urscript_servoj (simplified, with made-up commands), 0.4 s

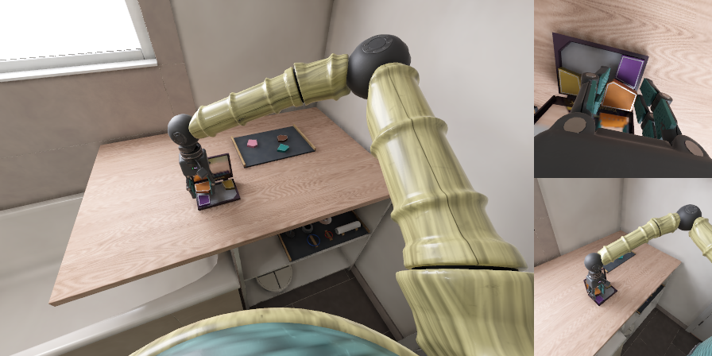R joints 110 12 65 99 108 67 71, 680 137 52, 0 0 -100, -14 99 0, 52. Torso joints 548. Camera 132 -12 601, 71 -10 -69, -14 -99 0
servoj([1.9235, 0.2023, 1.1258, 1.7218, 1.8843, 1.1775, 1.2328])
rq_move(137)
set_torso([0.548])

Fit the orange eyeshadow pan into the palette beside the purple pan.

servoj([1.9210, 0.2011, 1.1230, 1.7178, 1.8820, 1.1762, 1.2307])
rq_move(158)
